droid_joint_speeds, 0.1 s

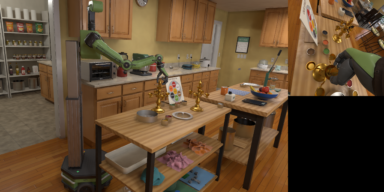R joints 51 2 59 -92 -1, 667 -178 273, -32 -2 -95, 95 -2 -32, 38, tips 15 20 124, 23 73 125, 6 73 125, -10 40 66. Torso joints 929. Base. Camera 219 -1988 640, 16 95 -26, 99 -15 5

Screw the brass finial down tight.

[0.54, -0.01, -1.12, 0.12, -0.05, 0.61, 0.000, 0.000, 0.000, 0.000, 0.000, 0.000, 0.000, 0.000, 0.000, 0.000, 0.000, 0.000, 0.000, 0.000, 0.000, 0.00]
